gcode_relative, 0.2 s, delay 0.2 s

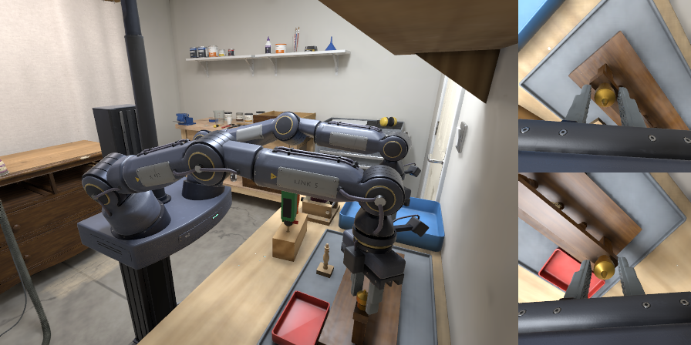R 697 -148 142, 0 0 -100, 71 -70 0, 35. L 699 173 142, 0 0 -100, 71 -70 0, 35. Base. Camera 722 -597 542, -46 82 -33, 88 48 -1

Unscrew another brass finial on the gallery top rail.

T1 G91 G1 X0.0 Y0.0 Z0.0 A0.0 B0.0 C0.0 S18.4
T2 G91 G1 X0.0 Y0.0 Z0.0 A0.0 B0.0 C0.0 S18.4
